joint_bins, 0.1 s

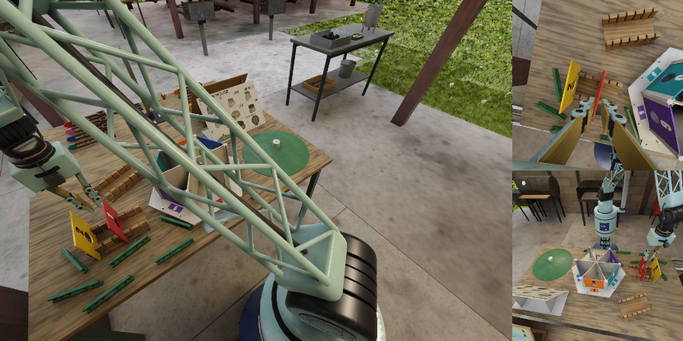R joints -31 41 99 -1 40 25, 712 402 234, -1 -1 -100, 11 -99 1, 18. Torso joints 160. Base. Camera 43 163 848, 53 -40 -74, -61 -80 0

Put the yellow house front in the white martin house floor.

123 132 121 126 130 141 26 128 128 128 128
